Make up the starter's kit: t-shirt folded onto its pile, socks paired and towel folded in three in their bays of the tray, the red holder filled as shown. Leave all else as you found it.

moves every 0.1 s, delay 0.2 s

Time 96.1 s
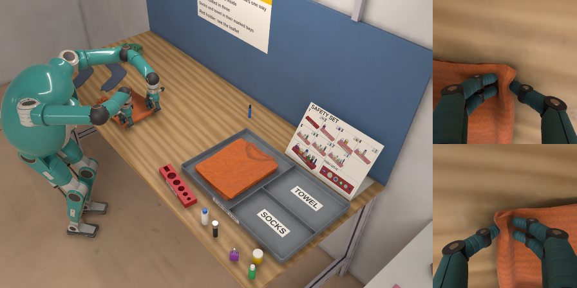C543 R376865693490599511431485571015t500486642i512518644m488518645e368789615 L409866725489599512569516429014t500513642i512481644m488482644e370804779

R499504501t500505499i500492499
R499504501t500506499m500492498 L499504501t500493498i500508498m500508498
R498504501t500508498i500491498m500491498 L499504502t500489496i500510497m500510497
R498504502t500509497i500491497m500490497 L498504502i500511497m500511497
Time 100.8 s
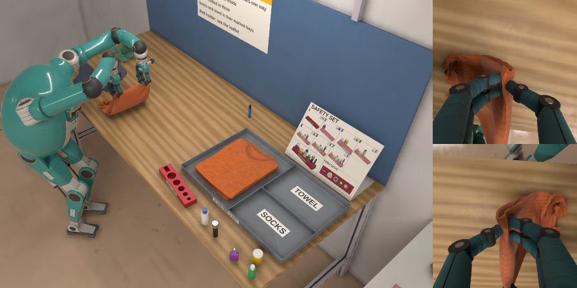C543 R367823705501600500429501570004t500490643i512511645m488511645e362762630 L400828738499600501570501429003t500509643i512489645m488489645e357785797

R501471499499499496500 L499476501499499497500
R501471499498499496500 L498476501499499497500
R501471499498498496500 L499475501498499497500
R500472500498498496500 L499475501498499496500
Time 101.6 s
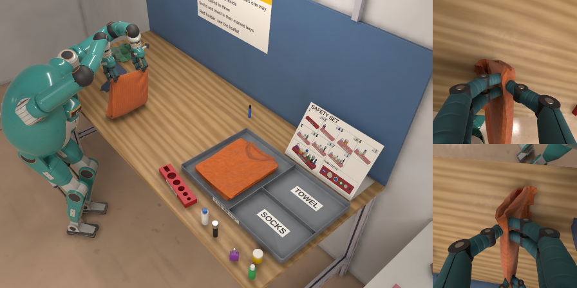C543 R367798705513599495427513567004t500490643i512511645m488511645e355747633 L399806739510599496573490432003t500509643i512489645m488489645e354777799

R503477494498495495500 L499476501499499496500e496490500
R506480490497495495500 L500478500498498496500e498493499
R509479487497494494500 L500477498497496495500e498493499
R510479484497494495500 L500477496497495495500e499492498
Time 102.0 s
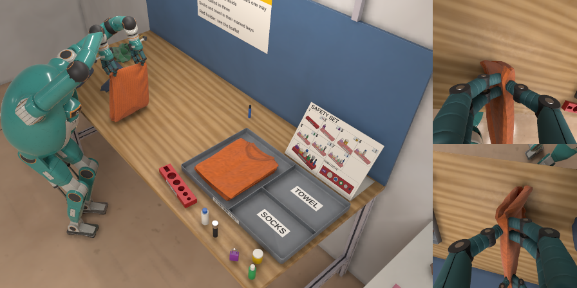C543 R368788703521598493425521562004t500490643i512511645m488511645e351742633 L398795739515599495573485433003t500509643i512489645m488489645e352770798

R511481481497494495500 L501478493498494495500e500490496
R513481479497494494500 L503478490497494494500e498485495
R513483478497494495500 L504479487497493494500e501487493
R513483477497494495500 L504478486497493494500
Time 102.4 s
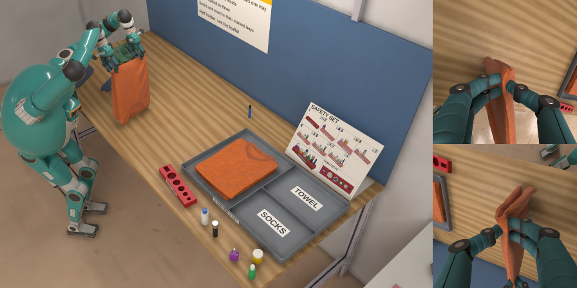C543 R373779695529595491421529554004t500490643i512511645m488511645e348737628 L399785737524597492577476440003t500509643i512489645m488489645e351766797

R514485477497494495500 L504479484497494494500
R514487477497494495500 L504481483497494494500
R513488478497494495500 L504482483496493494500e502487490
R513489478497494495500 L505484483496493495500e501486490
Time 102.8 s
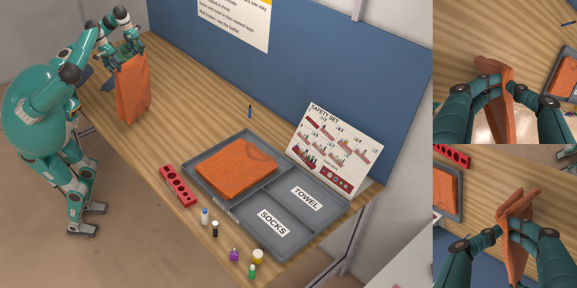C543 R379772685537592489419537545004t500490643i512510645m488511645e347736620 L401775730533594490579467449003t500509643i512489645m488490645e353762793

R512489479497494496500 L504486483497493495500e502487489
R512490479497494496500 L504488482497493495500e505491488
R513491478498494496500 L504490482497493495500e507493486
R514491478498493497500 L504490481497492496500e507492485
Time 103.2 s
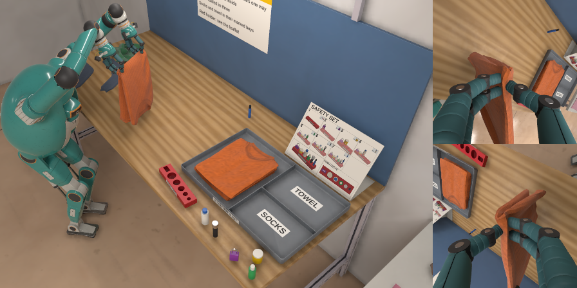C543 R385767676544589489418544536004t500490643i512510645m488511645e345736612 L402768722541590489581458460003t500509643i512489645m488489645e354756788

R514492478497493497500 L503489480497492496500
R513492477497494496500 L503490479497493496500t500484492
R514494477497494496500 L504492478497493496500
R514493477497493497500 L504492476497492496500i500513495e503486480
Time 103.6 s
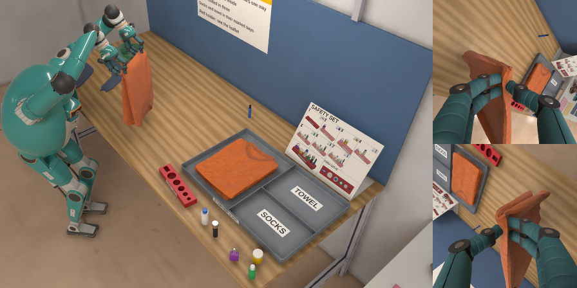C543 R391763666549587491417549526004t500490643i512511645m488511645e344737604 L404764713548587490583452471003t500509643i512489645m488489645e357752782

R515494476498493497500 L503493475497492496500e500484481
R514496476498494496500 L502494476497493496500e502488481
R513497478498495496500 L503495477497494497500m500514494e504492481
R510497483498495497500 L503496481498495497500
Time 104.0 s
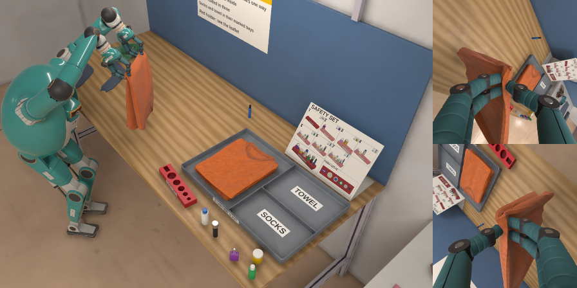C543 R398760654555583493418555514004t500490643i512511645m488511645e342740594 L406760701554584493582445485002t500509643i512489645m488489645e359746771

R508499487498496498500 L502498486498496498500
R505499492 L501499492
L501500497499499499500
L500500500
